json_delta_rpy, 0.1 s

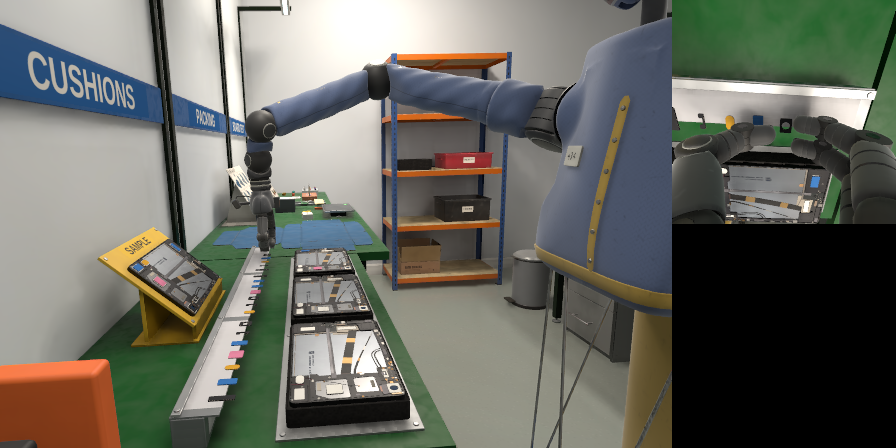R 816 -474 865, -3 0 -100, 0 -100 0, 19, tips 0 -22 159, 15 20 160, -15 20 160. Base. Camera 692 769 1163, -7 -98 -18, -100 7 -3

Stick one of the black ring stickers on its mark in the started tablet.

{"arm": {"position": {"x": -0.5, "y": -0.7, "z": -4.3}}}
